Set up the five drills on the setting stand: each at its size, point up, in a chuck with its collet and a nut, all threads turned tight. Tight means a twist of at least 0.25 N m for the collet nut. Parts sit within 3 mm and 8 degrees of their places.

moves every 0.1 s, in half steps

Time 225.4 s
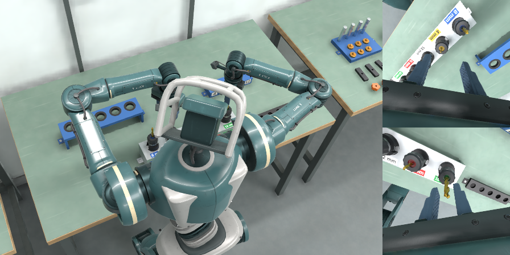C555 R550823512501600499544500590027e620778486 L491810483499600500415499552054e423754451

R500502500502500502529
R498508500507500514500
R498518502512500527500
R498528502515500532500
R498536502515500532500 L500500500
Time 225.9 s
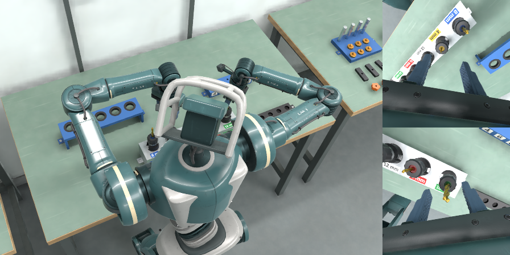C555 R550828513482598509544500590056e626777477 L491810483499600500415499552054e423754451

R498540502513500532500
R498540502513500532500
R498538500514500528500
R498538500513500523500e517494461
R498542500507500514500e510502484
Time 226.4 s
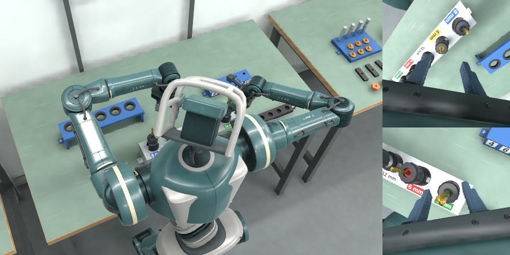C555 R549839513459589520544500590056e634774463 L491810483499600500415499552054e423754451

R500540500503500507500
R500526500
hold
hold
R500500500500500500492
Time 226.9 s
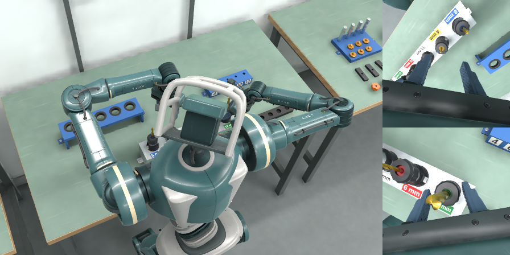C555 R549843513458588521544500590056e634774463 L491810483499600500415499552054e423754451

hold
hold
hold
R500500500500500500484
hold
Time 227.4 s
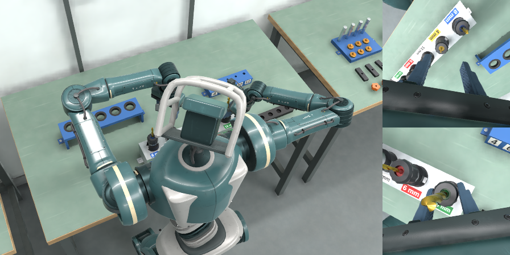C555 R549843513458588521544500590040e634774463 L491810483499600500415499552054e423754451

hold
hold
R500500498498502500500
R500500498498512500500
R500500500500524500500
R500498500500532500500
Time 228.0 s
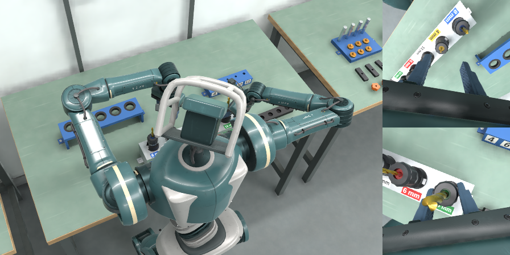C555 R549843514460588524552500585040e634774463 L491810483499600500415499552054e423754451

R500498500500534500500
R500498498498532500500
R500498498498532500500
R500498498500534500500
R500498498500534500500
